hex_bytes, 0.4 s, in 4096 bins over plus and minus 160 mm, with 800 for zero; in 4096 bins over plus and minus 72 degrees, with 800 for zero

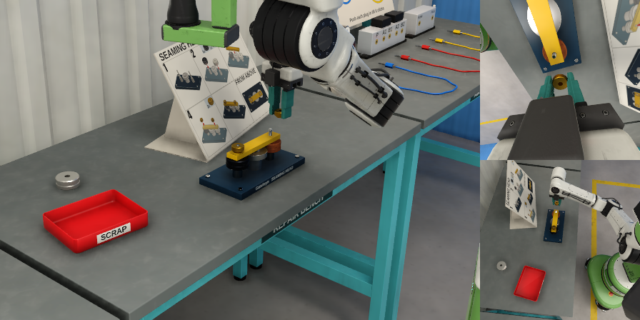R 110 663 1677, 0 100 0, -72 0 70, 29. Base. Camera 797, 1 43 90, 100 -1 0

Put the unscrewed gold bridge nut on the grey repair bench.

66384690E8047FFD17C6B800800800
